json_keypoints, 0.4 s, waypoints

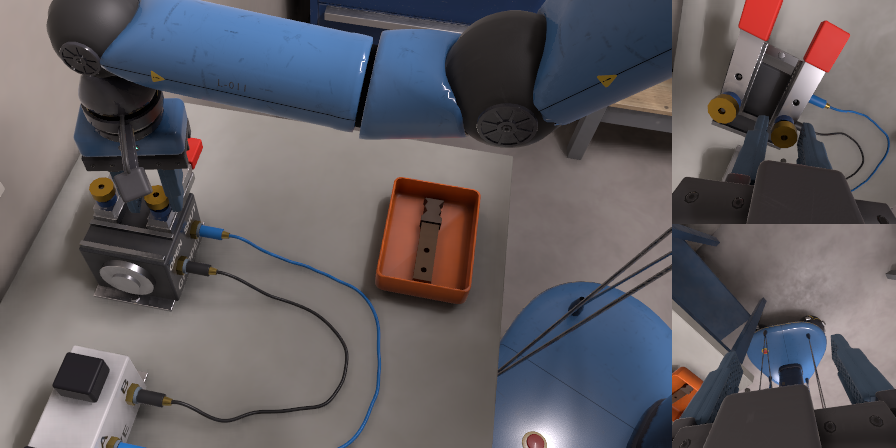R 528 -63 195, 0 0 -100, 0 -100 0, 94. L 577 460 135, 1 0 -100, -76 -65 0, 33. Base. Camera 173 690 721, 33 -45 -83, -79 -61 2
{"right": {"points": [528.1, -63.4, 315.5, 528.1, -6.5, 195.5, 528.1, -120.5, 195.5]}, "left": {"points": [576.0, 460.1, 255.4, 556.6, 442.9, 135.3, 596.8, 477.0, 135.5]}, "base": [0.0, 0.0, 0.000]}

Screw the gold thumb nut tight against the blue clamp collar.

{"right": {"points": [528.2, -63.3, 315.2, 528.2, -6.3, 195.2, 528.2, -120.3, 195.2]}, "left": {"points": [576.1, 460.0, 255.8, 576.7, 433.5, 135.8, 575.6, 486.1, 135.7]}, "base": [-0.1, 0.0, 0.000]}
